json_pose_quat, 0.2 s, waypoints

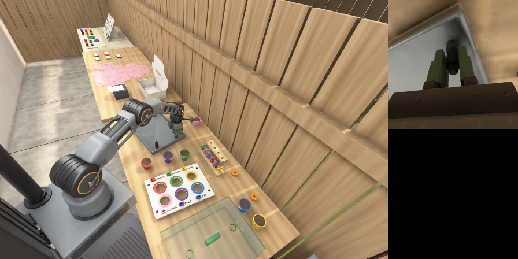R 658 84 852, 0 0 -100, -47 -88 0, 19. Base. Camera -15 -493 1691, 62 41 -67, 59 -80 6
{"arm": {"position": [0.658, 0.084, 0.852], "rotation": [0.000, -0.970, 0.242, 0.000], "gripper": 0.019}, "base": [0.000, 0.000, 0.000]}

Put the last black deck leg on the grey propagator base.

{"arm": {"position": [0.658, 0.084, 0.847], "gripper": 0.014}}
